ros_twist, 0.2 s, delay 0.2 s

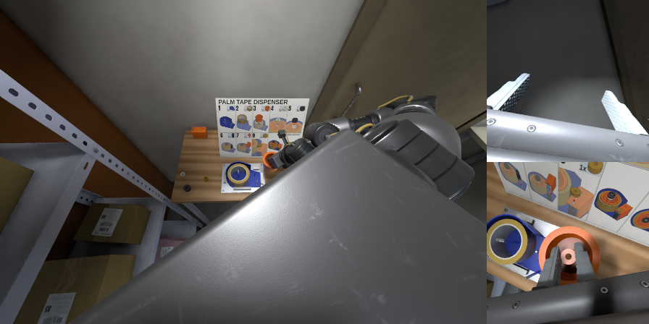R 332 -361 133, 51 -1 -86, -2 -100 0, 21. L 425 -268 1018, 45 -89 -2, -72 -35 -60, 110. Base. Head -36 60. Camera 104 -40 749, 41 -29 -87, -59 -81 0

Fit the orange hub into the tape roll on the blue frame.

right_twist: {linear: {x: 0.083, y: 0.198, z: 0.057}, angular: {x: 0.00, y: -0.03, z: 0.73}}
right_gripper: {position: 0.000}
left_twist: {linear: {x: 0.000, y: 0.000, z: 0.000}, angular: {x: 0.00, y: 0.00, z: 0.00}}
left_gripper: {position: 0.110}
cmd_vel: {linear: {x: 0.000, y: 0.000}, angular: {z: 0.00}}
head: {pan: 0.00, tilt: 0.00}
